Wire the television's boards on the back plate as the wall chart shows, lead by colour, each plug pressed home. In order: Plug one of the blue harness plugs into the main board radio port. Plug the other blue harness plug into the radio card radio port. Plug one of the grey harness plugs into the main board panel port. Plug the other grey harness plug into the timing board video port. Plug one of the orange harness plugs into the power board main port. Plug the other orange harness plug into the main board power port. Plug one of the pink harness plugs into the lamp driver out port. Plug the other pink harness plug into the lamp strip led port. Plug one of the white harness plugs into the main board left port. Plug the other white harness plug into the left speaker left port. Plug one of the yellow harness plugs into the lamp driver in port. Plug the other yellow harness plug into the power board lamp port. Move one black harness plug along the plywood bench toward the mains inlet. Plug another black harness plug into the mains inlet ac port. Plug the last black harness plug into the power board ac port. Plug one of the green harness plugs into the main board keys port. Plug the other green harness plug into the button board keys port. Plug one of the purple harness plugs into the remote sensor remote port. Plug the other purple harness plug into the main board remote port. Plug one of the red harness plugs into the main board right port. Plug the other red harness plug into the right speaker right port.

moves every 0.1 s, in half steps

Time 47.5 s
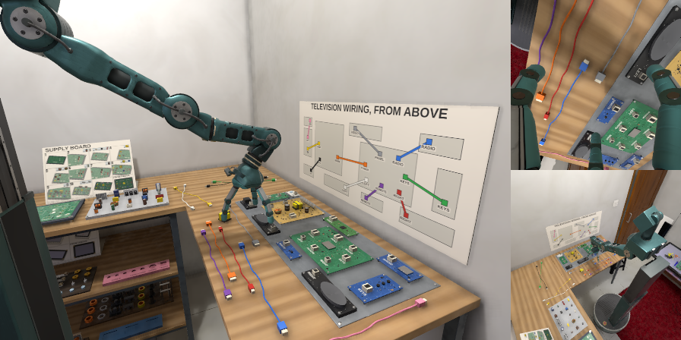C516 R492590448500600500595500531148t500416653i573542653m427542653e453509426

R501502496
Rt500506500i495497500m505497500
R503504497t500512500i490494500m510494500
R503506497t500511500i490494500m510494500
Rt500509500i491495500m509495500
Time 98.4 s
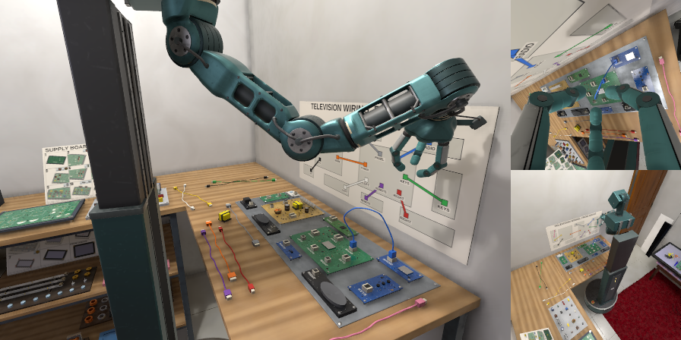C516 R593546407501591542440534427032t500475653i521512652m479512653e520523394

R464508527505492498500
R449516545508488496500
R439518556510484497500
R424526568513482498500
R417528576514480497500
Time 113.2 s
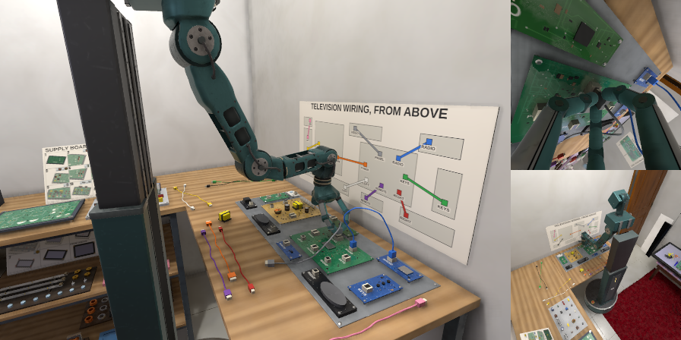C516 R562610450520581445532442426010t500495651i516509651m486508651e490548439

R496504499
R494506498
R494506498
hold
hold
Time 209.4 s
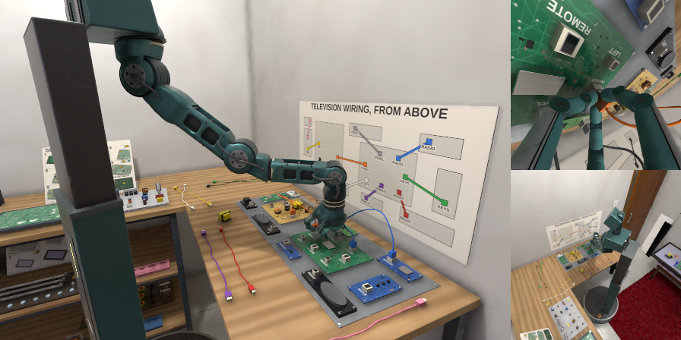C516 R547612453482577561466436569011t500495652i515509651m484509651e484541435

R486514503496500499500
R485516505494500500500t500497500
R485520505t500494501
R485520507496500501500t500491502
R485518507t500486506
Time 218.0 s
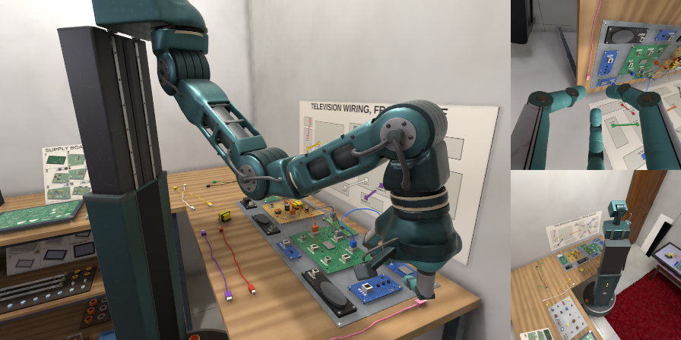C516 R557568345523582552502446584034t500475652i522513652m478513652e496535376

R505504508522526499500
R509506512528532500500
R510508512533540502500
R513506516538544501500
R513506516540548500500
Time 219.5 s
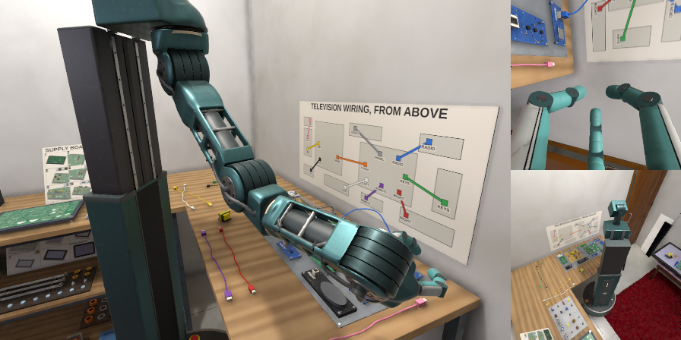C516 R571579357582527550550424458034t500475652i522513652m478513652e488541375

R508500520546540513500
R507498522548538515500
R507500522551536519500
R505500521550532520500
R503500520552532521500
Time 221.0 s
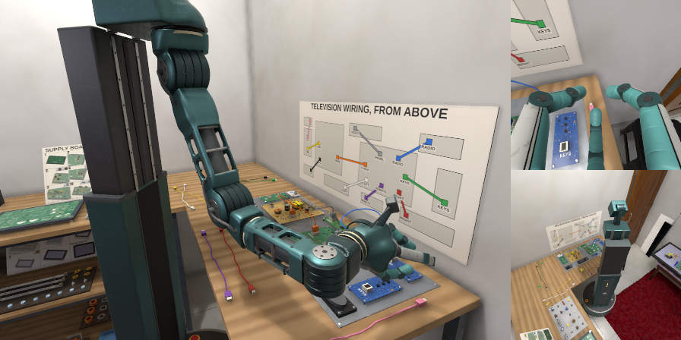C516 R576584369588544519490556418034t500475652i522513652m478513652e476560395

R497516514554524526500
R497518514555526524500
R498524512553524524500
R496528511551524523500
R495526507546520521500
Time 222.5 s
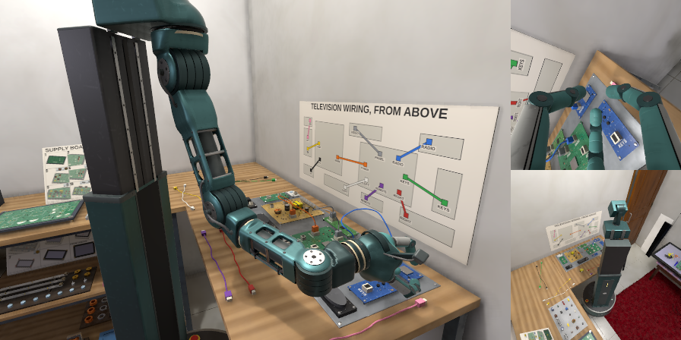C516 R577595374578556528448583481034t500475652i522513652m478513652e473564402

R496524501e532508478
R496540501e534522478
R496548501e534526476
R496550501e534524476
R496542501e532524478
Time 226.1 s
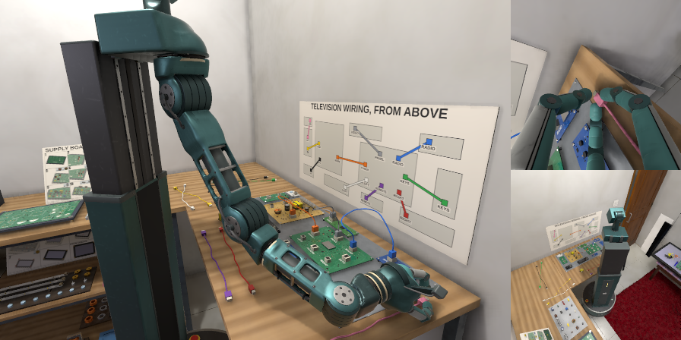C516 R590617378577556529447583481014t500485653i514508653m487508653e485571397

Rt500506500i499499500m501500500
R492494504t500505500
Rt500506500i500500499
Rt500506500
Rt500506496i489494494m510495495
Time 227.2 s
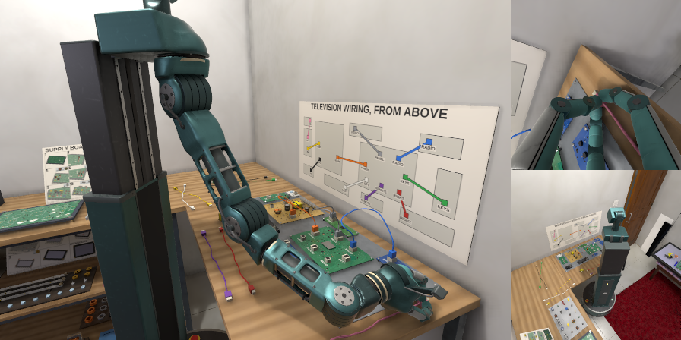C516 R590617378577556530447583481001t500501647i512507652m490506652e485571397

Rt500494504
Rt500490506
Rt500486507
Rt500488505
Rt500499500
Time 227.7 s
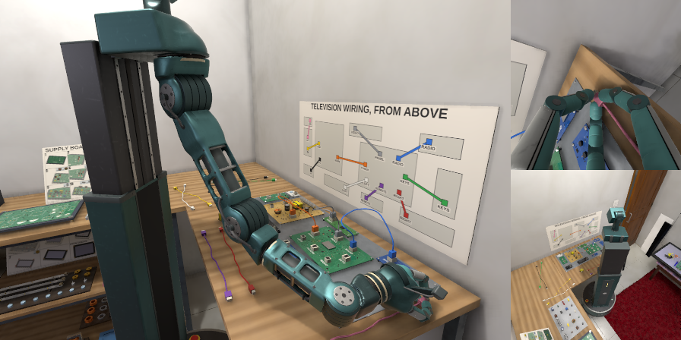C516 R590617378577556530447583481009t500487654i512507652m490506651e485571397

Rt500507496
hold
hold
hold
hold
R493480502
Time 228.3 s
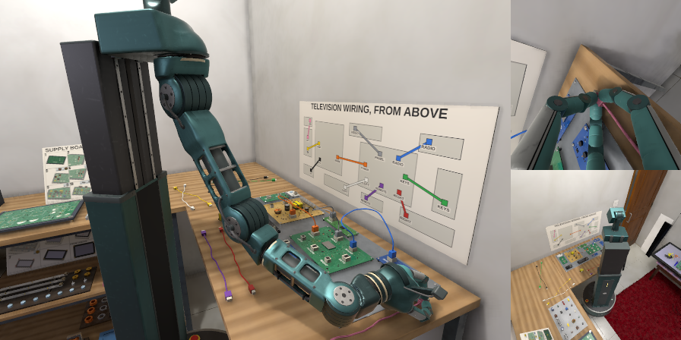C516 R590617378577556530447583481004t500494650i512507652m490506651e485571397

R494468500
R494452500
R485444499501500496500
R465436496503500491500
R447426489505500485500
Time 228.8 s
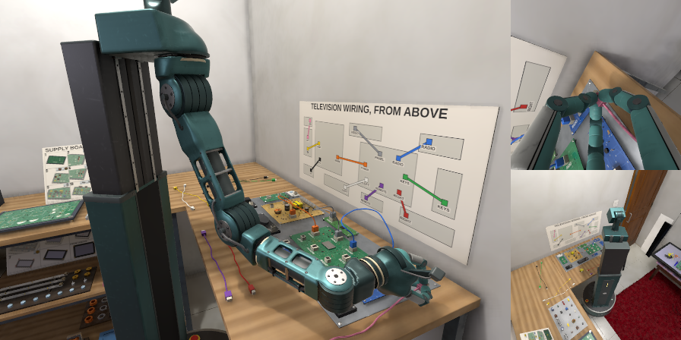C516 R586604377580553530451585482004t500494650i512507652m490506651e480575401

R432416483506500483500
R425408479509500482500
R423406476509500480500
R424406474508498479500
R425406473505498481500
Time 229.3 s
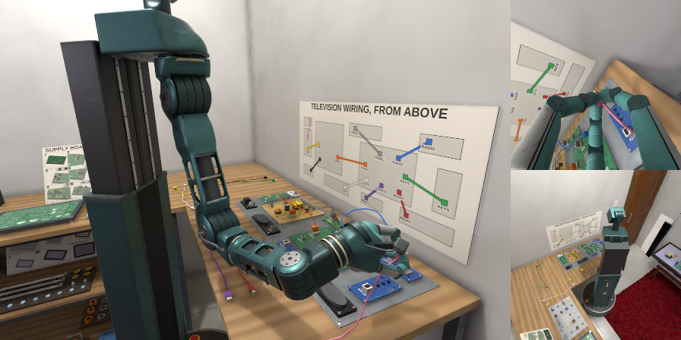C516 R568580372587538533465593487004t500494650i512507652m490506651e468580404

R426406469505498481500
R428406465505496481500
R428404463504494482500
R430402466502492482500
R432402471502492482500
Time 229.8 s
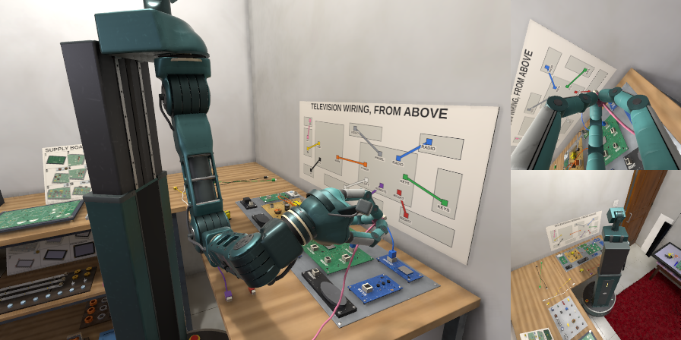C516 R551555364590523537480597488004t500494650i512507652m490506651e464579399

R437400481502488484500
R441400491502484484500
R449404507499482485500
R458412521500480487500
R470414540500474489500
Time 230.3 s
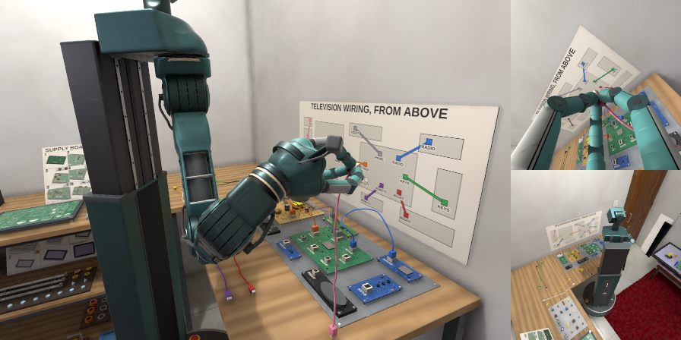C516 R538530365585512551494599487004t500494650i512507652m490506651e463575389

R477416558497470490500
R485420575496468492500
R489426588496466492500
R494434598496464492500
R496442603496462494500
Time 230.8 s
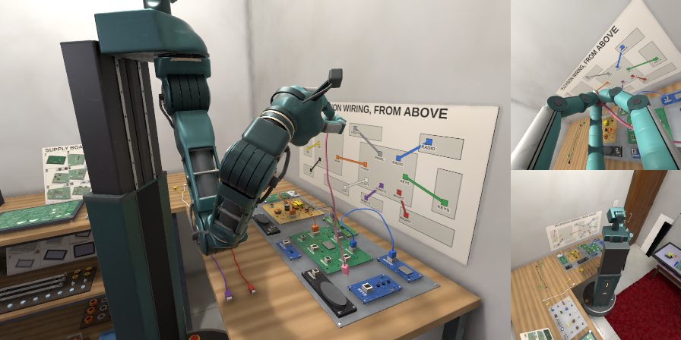C516 R536510388567510573505598482004t500494650i512507652m490506651e470570384

R499450608495462496500
R500456611495464496500
R499464613495464496500
R499470614493464495500
R498476616493466495500
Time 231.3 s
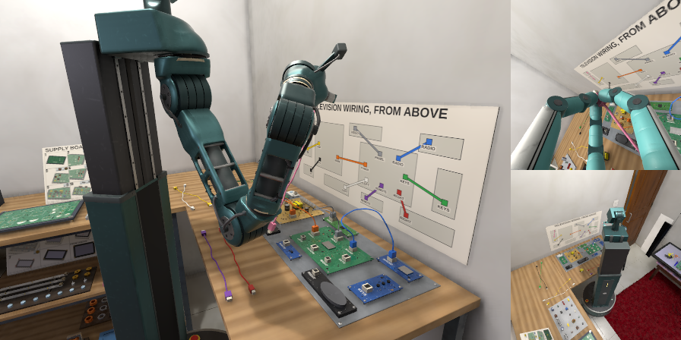C516 R536501418540514591514597479004t500494650i512507652m490506651e484566387

R497482618493466495500
R495486618495466496500
R495490613495468496500
R496494599495472496500
R496496581495476496500
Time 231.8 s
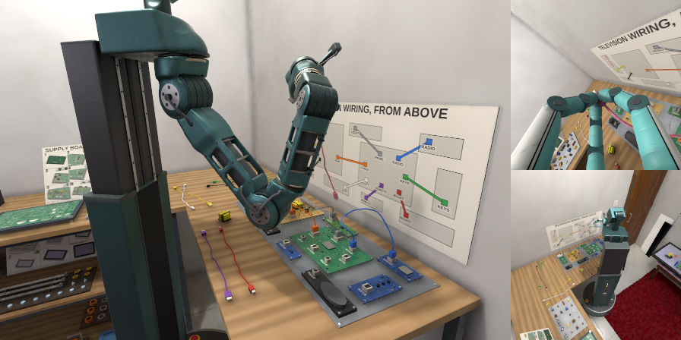C516 R535498447514518597523595479004t500494650i512507652m490506651e499564400

R495496560497482497500
R496498541498488499500
R496498518
hold
hold
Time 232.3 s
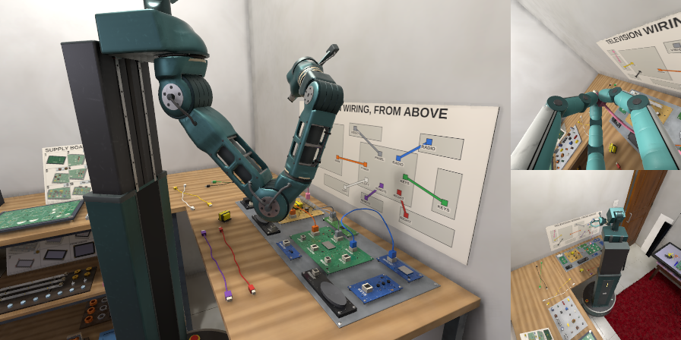C516 R534498455506520598525595479004t500494650i512507652m490506651e503562406

hold
hold
R497500497
hold
B500500502
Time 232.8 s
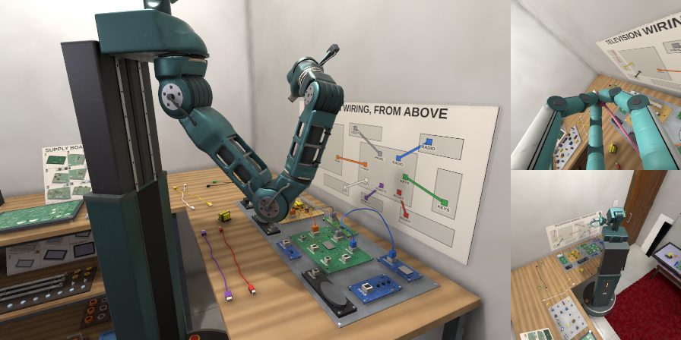C516 R535498455507519598525595480004t500494650i512507652m490506651e503562405

B501500510
B503500521
B505500533
R497500503 B506500543
B507500552
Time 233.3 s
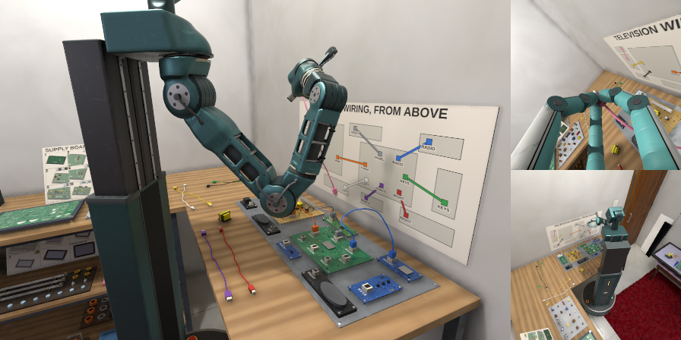C516 R534498465496519598527595482004t500494650i512507652m490506651e507562412

B507500560
R496498501 B508500568
R494498500 B510500576
B511500581
B511500583
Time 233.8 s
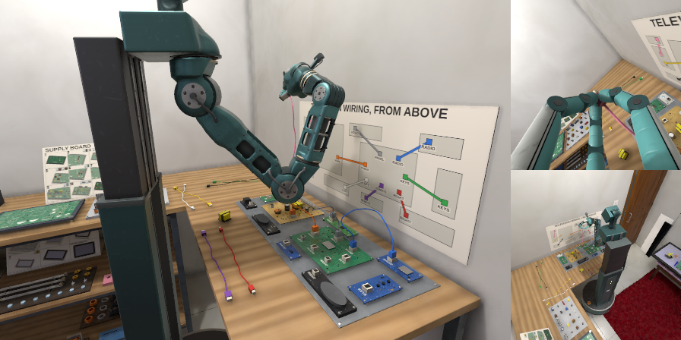C516 R526498490471519594530595490004t500494650i512507652m490506651e514562431

B512501584
B512501584
B512501581
B511501577
B510501572
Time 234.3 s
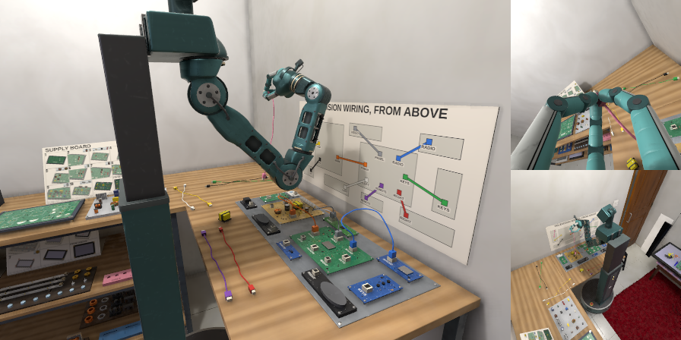C516 R511498516445519581532595499004t500494650i512507652m490506651e517562456

B508501566
B507501557
B506501549
R504502499500500500500 B505501540
B504501528
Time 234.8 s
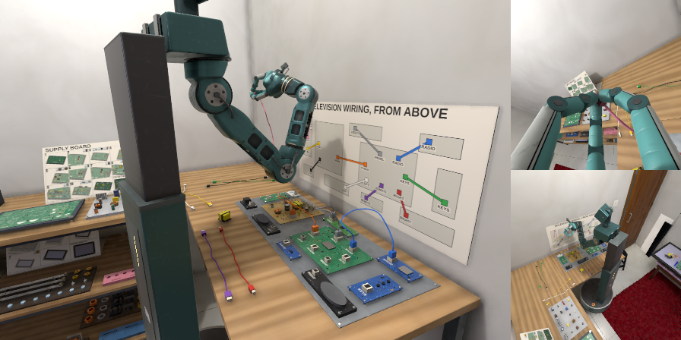C516 R499498529431519570531595505004t500494650i512507652m490506651e514562472

B503501515
R489496490
hold
hold
hold
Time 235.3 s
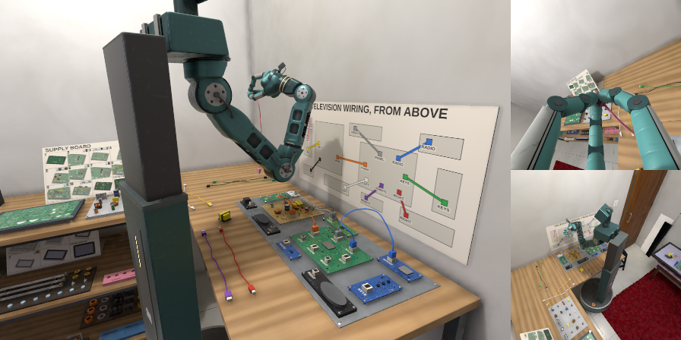C516 R498498529430519569532595506004t500494650i512507652m490506651e514562474

hold
hold
hold
hold
hold
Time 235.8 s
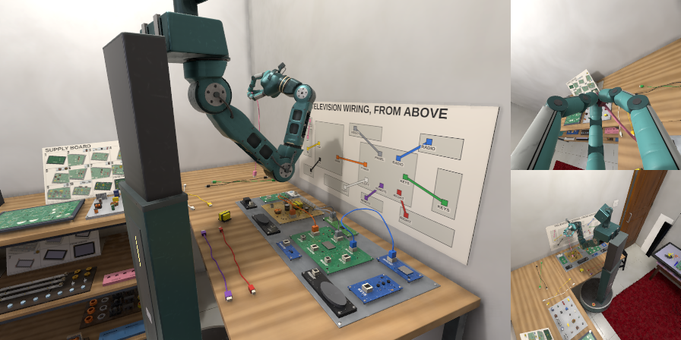C516 R497498529430519569532595506004t500494650i512507652m490506651e514562474

hold
R494502500 B500500500
hold
R494500498
hold
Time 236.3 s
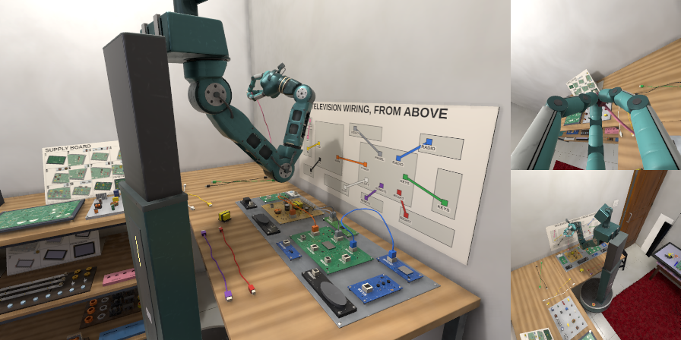C516 R497498529430519569532595506004t500494650i512507652m490506651e513563474

hold
hold
hold
hold
hold
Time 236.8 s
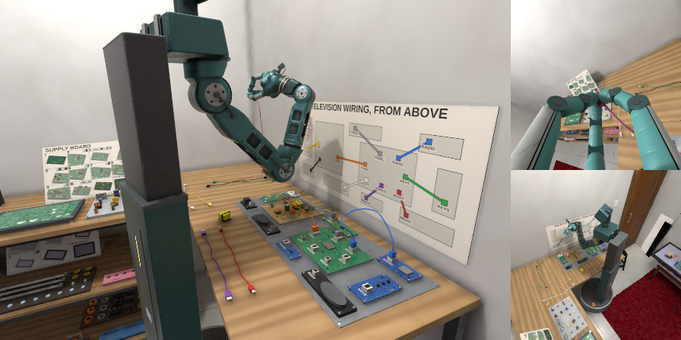C516 R497498529430519569532595506004t500494650i512507652m490506651e513563474

hold
hold
hold
hold
hold
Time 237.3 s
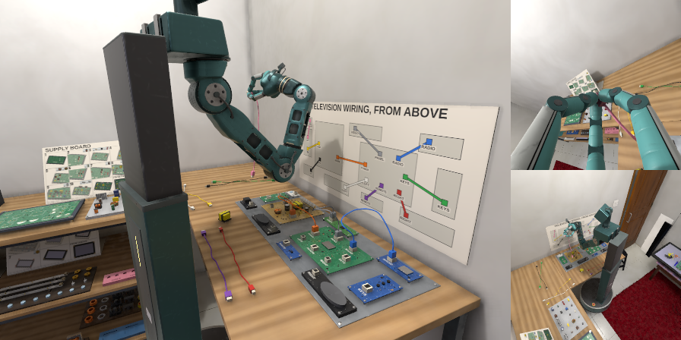C516 R497498529430519569532595506004t500494650i512507652m490506651e513563474

hold
R496500501
R490502509
R483506524499504497500
R473510544497506497500
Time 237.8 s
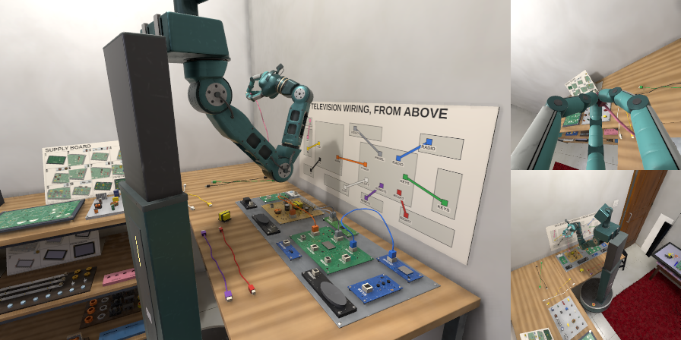C516 R495499532431520570533594505004t500494650i512507652m490506651e512563475

R465512560497508497500
R457516578497512497500
R450522590498514495500
R443528596496514494500
R439532597496514494500
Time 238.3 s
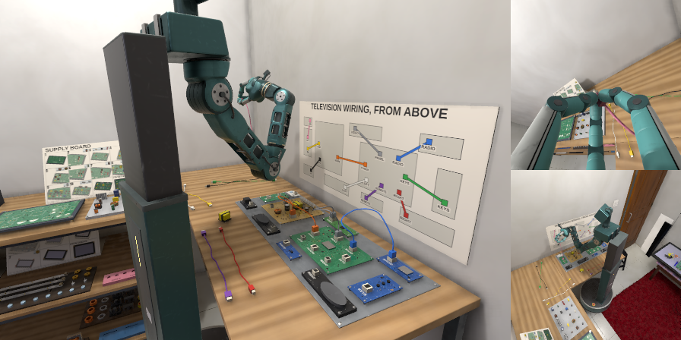C516 R484504554439525575536593498004t500494650i512507652m490506651e502565486

R435536596496516494500
R434540593496516494500
R430546587494516493500
R428554580494518493500
R426562575494520493500
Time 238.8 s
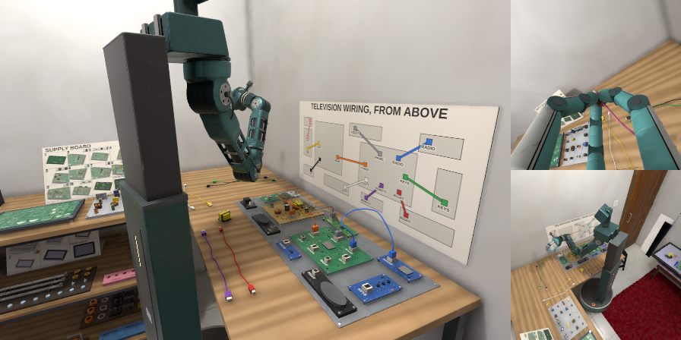C516 R468516578452531582540591489004t500494650i512507652m490506651e485569493

R426568569492520493500
R429574561488520491500
R435578551484520490500
R448580536483520489500
R464576523481518487500
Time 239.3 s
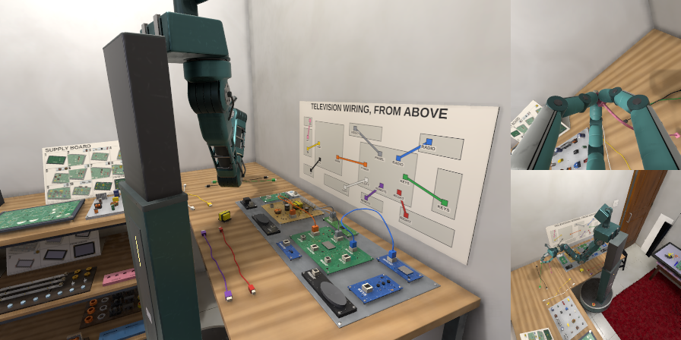C516 R454535591469544584543585471004t500494650i512507652m490506651e469573491

R483574506476516485500
R496572494469514485500
R516574480464514482500
R531578467458512480500
R548578456453512478500
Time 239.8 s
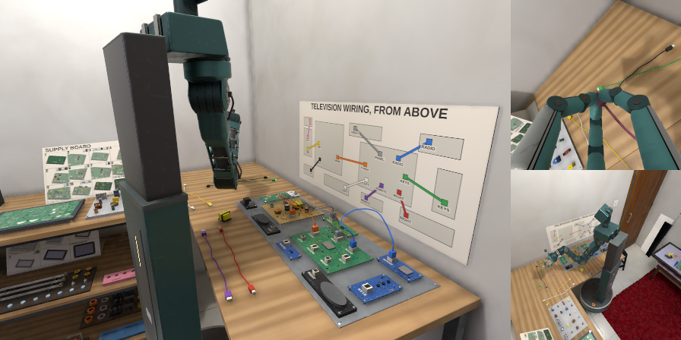C516 R459555587487571569550565442004t500494650i512507652m490506651e465574489

R557576449450512480500
R564572447449512481500
R569570446449510483500
R572568448450510486500
R575566446448510490500
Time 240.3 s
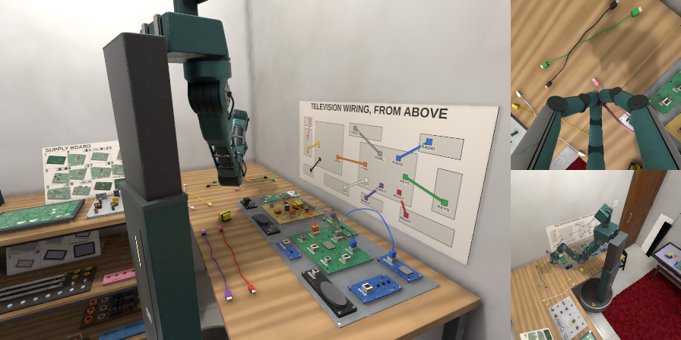C516 R477574572504595532549526417004t500494650i512507652m490506651e470573492

R577564447448510492500
R580560450450510492500
R582560451450510490500
R586556453448510490500
R589554456447510489500
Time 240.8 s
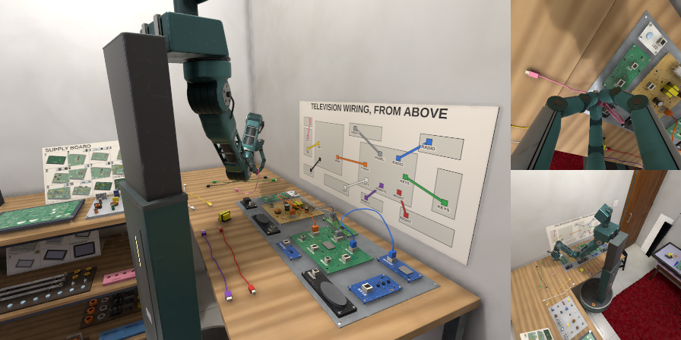C516 R500590558512598486542482411004t500494650i512507652m490506651e477568496

R592548459447510487500
R590542463450508486500
R583536466452504485500
R561530473464502487500
R538526482476502489500
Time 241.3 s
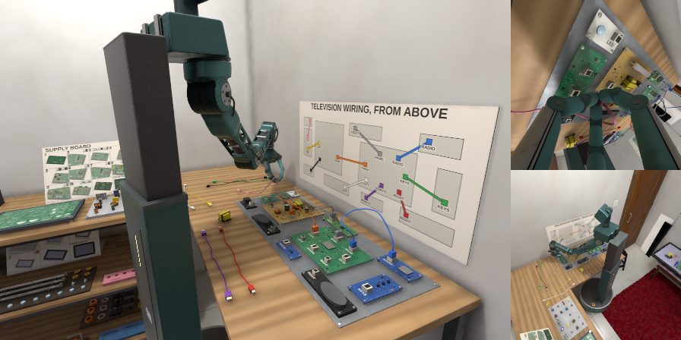C516 R521599549520583448533444424004t500494650i512507652m490506651e485560504

R518526492
R503526497
R497528497
R496526499
R496516499
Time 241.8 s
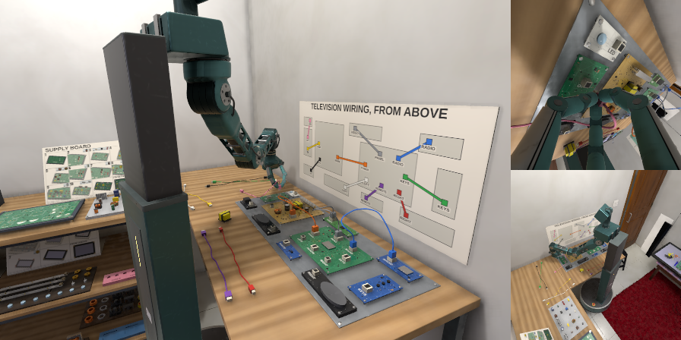C516 R523606549521581445532441426004t500494650i512507652m490506651e486559504

R495504496
hold
hold
hold
hold
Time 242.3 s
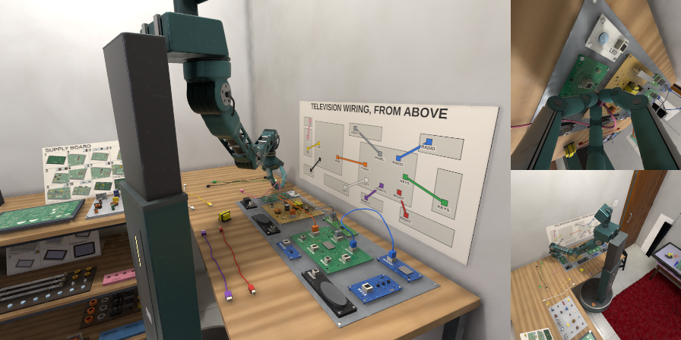C516 R523607549521581445532441426004t500494650i512507652m490506651e486559504

R497496501
hold
R497494501
hold
hold
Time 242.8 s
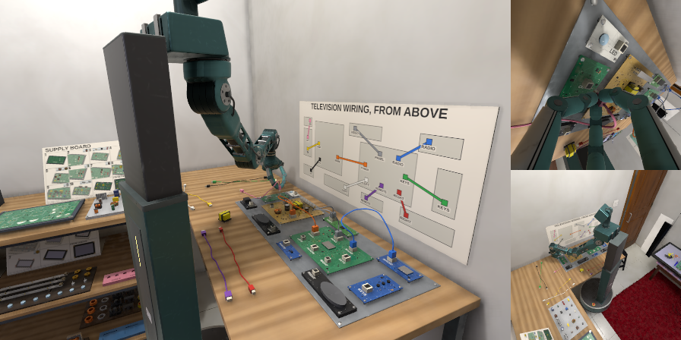C516 R523607549521581445532441426004t500494650i512507652m490506651e486559504

hold
hold
hold
hold
hold
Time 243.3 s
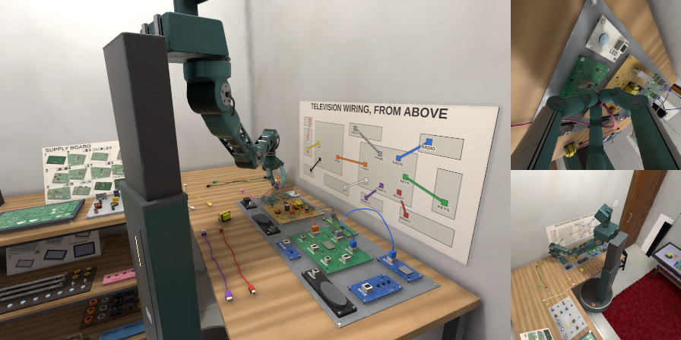C516 R523607549521581445532441426004t500494650i512507652m490506651e486559504

R497502501507502498500
R496506501511506500500
R496508499510504502500
R497508497
hold
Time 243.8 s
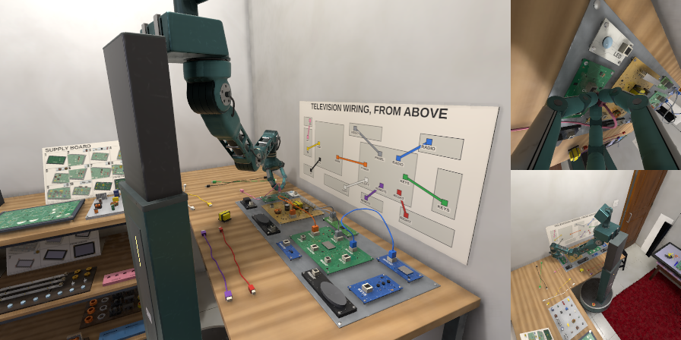C516 R523609549519584449530445422004t500494650i512507652m490506651e486561502

hold
R496498499
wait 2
R497498497499500497500
R497500497
R496502499
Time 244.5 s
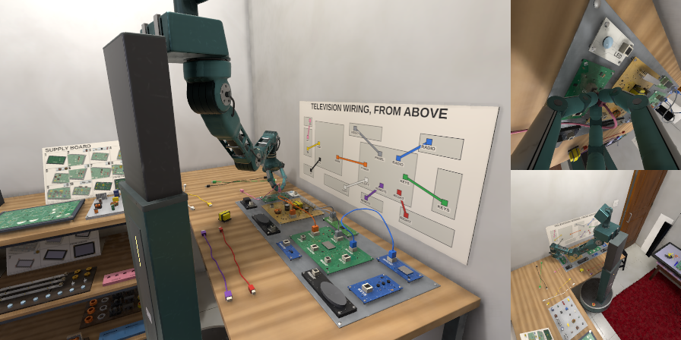C516 R523610549520583448530444423004t500494650i512507652m490506651e486561503

R496502499
R496502499
R496504499
hold
R497502497
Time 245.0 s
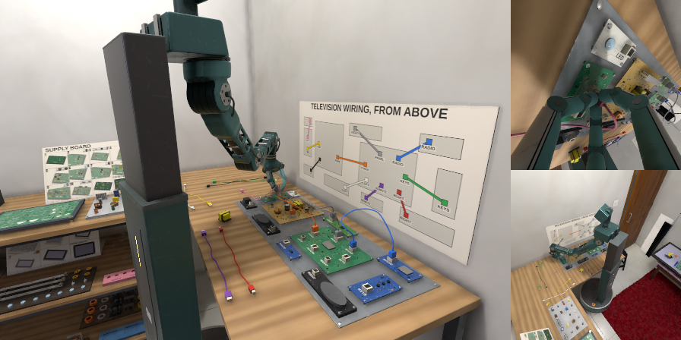C516 R523611550520583448530444423004t500494650i512507652m490506651e486561503

hold
hold
hold
hold
R498502495
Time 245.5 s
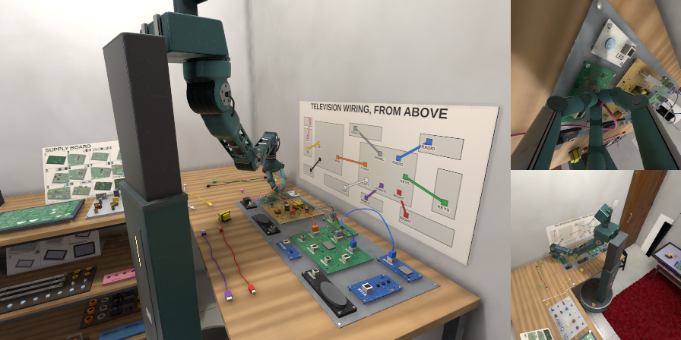C516 R523611549520583448530444423004t500494650i512507652m490506651e486561503

R498506493
R498508493504500501500
R498512493
R499516491504500501500
R499518491504500501500
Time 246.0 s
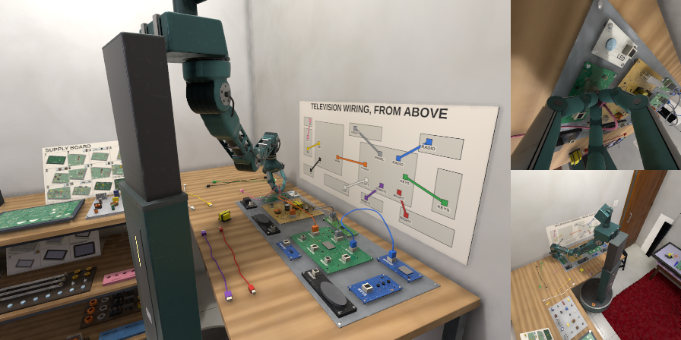C516 R523611549520584449530446422004t500494650i512507652m490506651e486561502

R499520491504500501500
R499520491504500501500
R497516490
R498518489
hold
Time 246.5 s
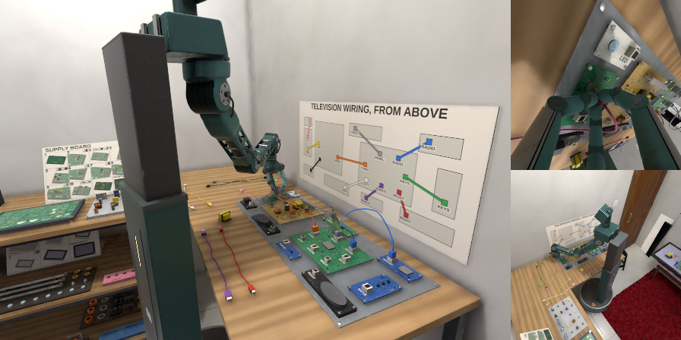C516 R523612549519585452530448420004t500494650i512507651m490506651e486563500

hold
hold
hold
R500516489501500503500
hold
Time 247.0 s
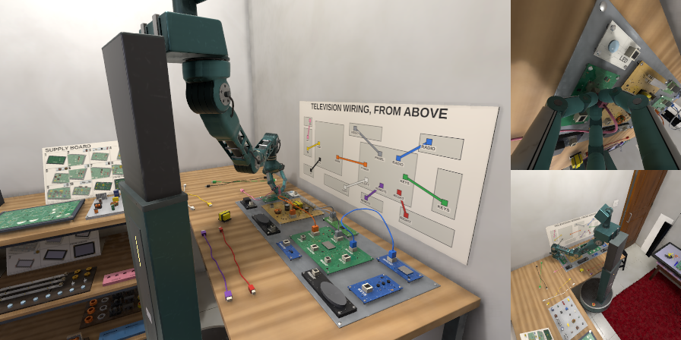C516 R523612549519586452530448420004t500494650i512507651m490506651e486563500

hold
hold
hold
hold
hold
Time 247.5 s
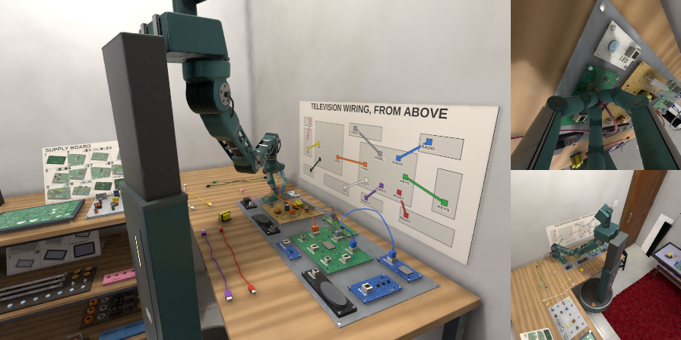C516 R523612549519586452531449420004t500494650i512507651m490506651e486563500

hold
hold
hold
hold
hold
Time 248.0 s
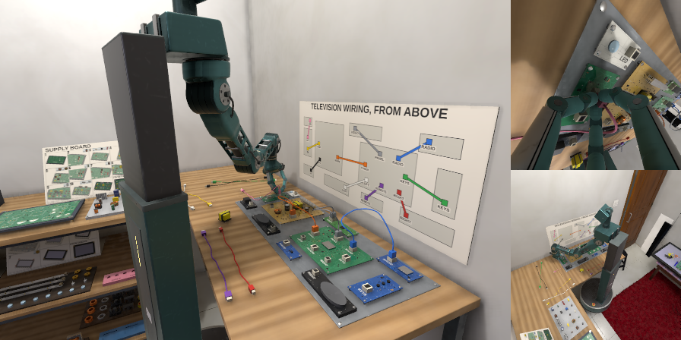C516 R523612549519586452531449420004t500494650i512507651m490506651e486563500

hold
hold
hold
hold
hold
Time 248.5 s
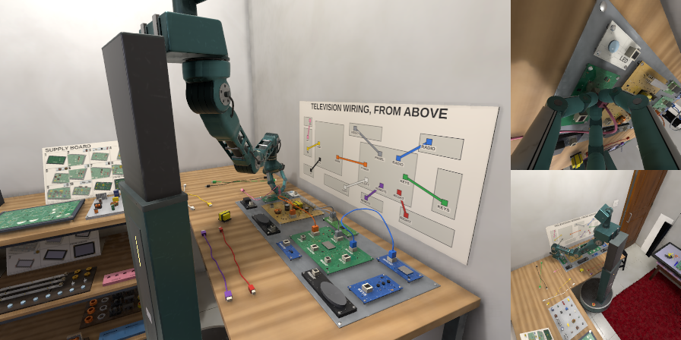C516 R523612549519586452531449420004t500494650i512507651m490506651e486563500

hold
hold
hold
hold
hold
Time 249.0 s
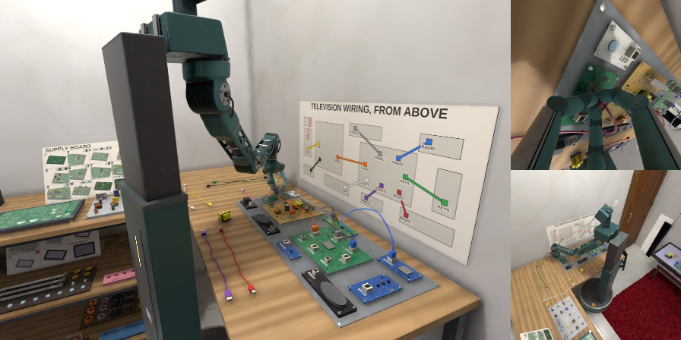C516 R523612549519586452531449420004t500494650i512507651m490506651e486563500

hold
hold
hold
hold
hold
